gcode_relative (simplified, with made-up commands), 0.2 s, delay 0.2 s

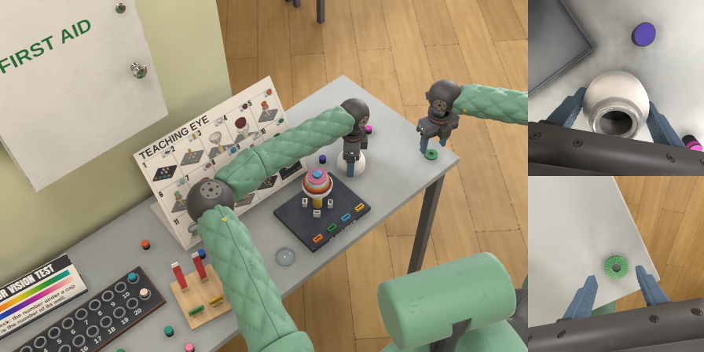R 705 -445 47, 1 0 -100, 0 -100 0, 57. L 778 -208 17, 0 0 -100, 86 -50 0, 83. Base. Camera -231 373 1418, 60 -18 -78, -38 -92 -8

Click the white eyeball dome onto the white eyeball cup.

T2 G91 G1 X-0.3 Y1.0 Z5.0 A0.0 B0.0 C0.0 S72.5
